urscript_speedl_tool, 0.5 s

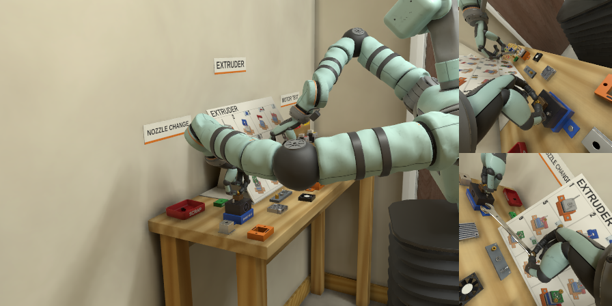R 144 282 1197, 1 100 -1, -98 1 19, 0, tips 15 29 91, 15 49 92, 5 29 64. L 8 340 1015, 0 100 -1, -65 -1 -76, 3, tips 14 -28 90, 16 -50 92, 6 -37 53. Base. Camera 404, -1 22 98, 100 4 0

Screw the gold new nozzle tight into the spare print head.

speedl(in_tool([0.002, -0.001, -0.001, 0.00, 0.00, 0.00]), a=5) # right
rq_move(255) # right
set_thumb([0.000, 0.000, 0.000]) # right
set_index([0.000, 0.000, 0.000]) # right
set_middle([0.000, 0.000, 0.000]) # right
speedl(in_tool([0.003, 0.006, -0.001, -0.01, 0.00, -2.23]), a=5) # left
rq_move(242) # left
set_thumb([0.000, -0.004, 0.000]) # left
set_index([0.000, -0.003, 0.000]) # left
set_middle([0.000, 0.000, 0.002]) # left
set_base([0.000, 0.000, 0.000])
